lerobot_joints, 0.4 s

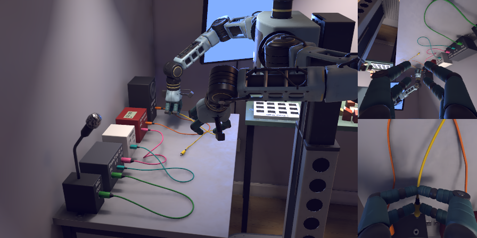R joints 77 59 -108 97 78 -62 -40, 444 -300 45, 0 0 -100, 13 99 0, 0, tips 19 -5 108, 19 7 108, -19 10 108, -19 -11 108. L joints 83 128 -86 136 132 -72 -166, 270 314 294, 17 -65 -74, 97 25 0, 25, tips 19 21 131, 19 -20 131, -19 -20 131, -19 21 131. Torso joints 753. Base. Camera 240 1222 717, 11 -91 -41, -99 -11 -2
{"right_j1.pos": 76.6, "right_j2.pos": 59.2, "right_j3.pos": -108.0, "right_j4.pos": 97.2, "right_j5.pos": 78.2, "right_j6.pos": -61.8, "right_j7.pos": -40.4, "right_grip.pos": 0, "right_thumb_x.pos": 18.6, "right_thumb_y.pos": -5.3, "right_thumb_z.pos": 107.7, "right_index_x.pos": 18.6, "right_index_y.pos": 7.0, "right_index_z.pos": 107.8, "right_middle_x.pos": -18.6, "right_middle_y.pos": 10.4, "right_middle_z.pos": 107.7, "right_ring_x.pos": -18.6, "right_ring_y.pos": -11.0, "right_ring_z.pos": 107.8, "left_j1.pos": 83.3, "left_j2.pos": 127.7, "left_j3.pos": -86.5, "left_j4.pos": 135.6, "left_j5.pos": 132.2, "left_j6.pos": -71.6, "left_j7.pos": -165.7, "left_grip.pos": 22, "left_thumb_x.pos": 18.8, "left_thumb_y.pos": 20.9, "left_thumb_z.pos": 131.0, "left_index_x.pos": 18.6, "left_index_y.pos": -20.4, "left_index_z.pos": 131.2, "left_middle_x.pos": -18.6, "left_middle_y.pos": -20.4, "left_middle_z.pos": 130.7, "left_ring_x.pos": -18.6, "left_ring_y.pos": 20.8, "left_ring_z.pos": 131.0, "t1.pos": 752.6, "forward.pos": 0.0, "left.pos": 0.0, "turn_left.pos": 0.0}

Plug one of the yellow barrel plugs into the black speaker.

{"right_j1.pos": 75.6, "right_j2.pos": 54.1, "right_j3.pos": -106.2, "right_j4.pos": 85.6, "right_j5.pos": 82.8, "right_j6.pos": -61.7, "right_j7.pos": -53.9, "right_grip.pos": 0, "right_thumb_x.pos": 18.6, "right_thumb_y.pos": -0.2, "right_thumb_z.pos": 104.3, "right_index_x.pos": 18.6, "right_index_y.pos": -2.6, "right_index_z.pos": 100.6, "right_middle_x.pos": -18.6, "right_middle_y.pos": 1.0, "right_middle_z.pos": 101.3, "right_ring_x.pos": -18.6, "right_ring_y.pos": -1.4, "right_ring_z.pos": 101.3, "left_j1.pos": 83.2, "left_j2.pos": 127.7, "left_j3.pos": -86.5, "left_j4.pos": 135.6, "left_j5.pos": 132.1, "left_j6.pos": -71.6, "left_j7.pos": -165.8, "left_grip.pos": 23, "left_thumb_x.pos": 18.8, "left_thumb_y.pos": 20.9, "left_thumb_z.pos": 131.0, "left_index_x.pos": 18.6, "left_index_y.pos": -20.4, "left_index_z.pos": 131.1, "left_middle_x.pos": -18.6, "left_middle_y.pos": -20.4, "left_middle_z.pos": 130.7, "left_ring_x.pos": -18.6, "left_ring_y.pos": 21.7, "left_ring_z.pos": 130.9, "t1.pos": 752.6, "forward.pos": 0.0, "left.pos": -0.1, "turn_left.pos": 0.0}
